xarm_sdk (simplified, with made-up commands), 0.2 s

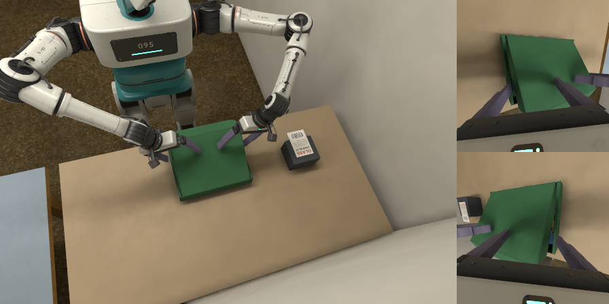R 433 38 975, 0 48 -88, -15 -87 -47, 128. L 440 239 976, 0 -46 -89, 10 -88 46, 118. Base. Camera 855 -7 1959, -36 20 -91, 28 95 10
right.set_servo_cartesian([432.8, 37.7, 974.6, -151.8, 4.0, -7.6])
right.set_gripper_position(850)
left.set_servo_cartesian([440.5, 238.5, 976.1, 152.6, 2.5, 5.3])
left.set_gripper_position(784)
base.move(0.0, 0.0, 0.0)

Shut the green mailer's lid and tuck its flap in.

right.set_servo_cartesian([429.4, 18.1, 979.6, -152.2, 4.1, -7.4])
right.set_gripper_position(848)
left.set_servo_cartesian([454.8, 238.1, 964.2, 153.8, 1.2, 2.8])
